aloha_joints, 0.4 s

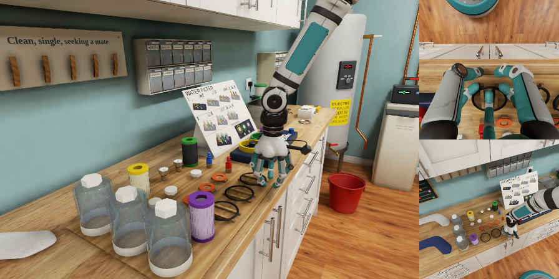R joints -30 54 97 0 28 -17, 527 267 31, 0 0 -100, 68 73 0, 42, tips 0 -29 147, 28 -9 147, 17 23 146, -17 23 146, -28 -9 147. Torso joints 889. Base. Camera 168 903 416, 66 -68 -33, -72 -69 -3
[-0.520, 0.946, 1.700, -0.005, 0.495, -0.294, 0.27, 0.000, -0.029, 0.147, 0.028, -0.009, 0.147, 0.017, 0.023, 0.146, -0.017, 0.023, 0.146, -0.028, -0.009, 0.147, 0.889, 0.000, 0.000, 0.000]

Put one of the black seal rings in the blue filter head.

[-0.519, 0.957, 1.697, -0.005, 0.485, -0.294, 0.26, 0.000, -0.030, 0.147, 0.028, -0.009, 0.147, 0.018, 0.024, 0.147, -0.015, 0.020, 0.147, -0.028, -0.009, 0.147, 0.889, 0.000, 0.000, 0.000]
